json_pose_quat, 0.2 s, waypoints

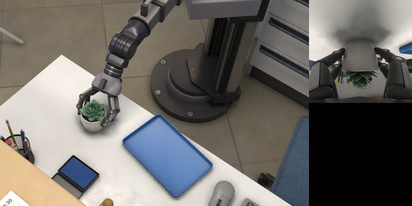R 548 651 37, 44 57 -69, -80 61 0, 65, tips 19 -42 146, 18 39 146, -18 43 146, -18 -45 146. Camera 538 1494 1315, -12 -56 -82, -99 14 5
{"arm": {"position": [0.548, 0.651, 0.037], "rotation": [0.350, -0.409, 0.825, 0.173], "gripper": 0.065, "thumb": [0.019, -0.042, 0.146], "index": [0.018, 0.039, 0.146], "middle": [-0.018, 0.043, 0.146], "ring": [-0.018, -0.045, 0.146]}}

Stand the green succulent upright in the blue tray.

{"arm": {"position": [0.548, 0.651, 0.039], "rotation": [0.351, -0.408, 0.824, 0.174], "gripper": 0.050, "thumb": [0.018, -0.018, 0.142], "index": [0.018, 0.001, 0.135], "middle": [-0.018, 0.003, 0.136], "ring": [-0.018, -0.003, 0.137]}}
